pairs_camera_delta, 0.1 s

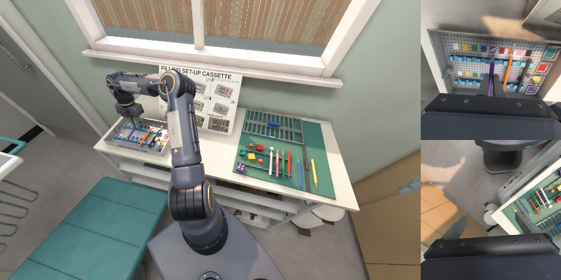R 450 140 287, 0 62 78, -62 -61 49, 110. L -377 -76 762, -3 72 69, 97 19 -15, 9. Base. Head 52 52. Camera 621, 0 -62 -79

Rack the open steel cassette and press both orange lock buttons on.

R: position x=+0 y=+0 z=+0 rotation rx=+0.0 ry=+0.0 rz=+0.0 | L: position x=+0 y=+17 z=+21 rotation rx=+0.0 ry=+0.1 rz=+0.1 grip=-3 | base forward=+0 left=+0 turn_left=+0.0
